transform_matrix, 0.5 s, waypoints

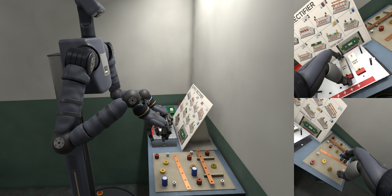R 385 -280 1030, 0 0 -100, 100 9 0, 33, tips 15 23 125, 24 71 125, 6 70 125, -10 40 66, -21 39 59. L 423 55 920, 2 -13 -99, -100 -1 -1, 80, tips 15 0 126, 24 -96 127, 6 -94 125, -10 -43 56, -22 -42 51. Base. Camera 369 -1039 1475, -3 95 -32, 100 2 -4
right matrix: -0.091 0.996 0.000 0.385 0.996 0.091 0.002 -0.280 0.002 0.000 -1.000 1.030; gripper: 0.033; thumb: 0.015 0.023 0.125; index: 0.024 0.071 0.125; middle: 0.006 0.070 0.125; ring: -0.010 0.040 0.066; little: -0.021 0.039 0.059
left matrix: 0.009 -1.000 0.016 0.423 -0.991 -0.011 -0.130 0.055 0.130 -0.014 -0.991 0.920; gripper: 0.080; thumb: 0.015 0.000 0.126; index: 0.024 -0.096 0.127; middle: 0.006 -0.094 0.125; ring: -0.010 -0.043 0.056; little: -0.022 -0.042 0.051
base: 0.000 0.000 0.000

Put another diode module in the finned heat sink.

right thumb: 0.015 0.022 0.124; little: -0.021 0.039 0.060
left matrix: 0.009 -1.000 0.016 0.410 -0.993 -0.010 -0.121 0.068 0.121 -0.014 -0.993 0.942; gripper: 0.085; thumb: 0.015 0.003 0.126; index: 0.023 -0.096 0.127; middle: 0.006 -0.098 0.125; ring: -0.010 -0.042 0.057; little: -0.022 -0.042 0.052
base: 0.000 0.000 -0.001
